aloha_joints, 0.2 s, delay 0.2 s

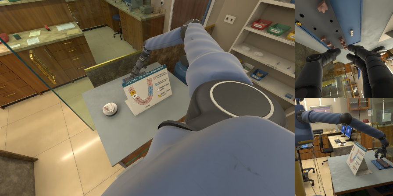R joints 83 57 -119 61 -36 48 -32, 844 -578 960, 15 63 -76, -81 53 28, 17, tips 0 -21 177, 15 19 178, -15 19 178. Torso joints 920. Base. Head -45 52. Camera 111 -64 1728, 43 -43 -79, -71 -71 0
[1.456, 1.003, -2.074, 1.067, -0.632, 0.846, -0.554, 0.11, 0.000, -0.021, 0.177, 0.015, 0.019, 0.178, -0.015, 0.019, 0.178, 0.920, 0.000, 0.000, 0.000, -0.787, 0.906]

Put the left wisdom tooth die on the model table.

[1.449, 1.000, -2.072, 1.062, -0.627, 0.843, -0.553, 0.11, 0.000, -0.020, 0.176, 0.015, 0.019, 0.178, -0.015, 0.019, 0.178, 0.919, 0.000, 0.000, 0.000, -0.786, 0.906]
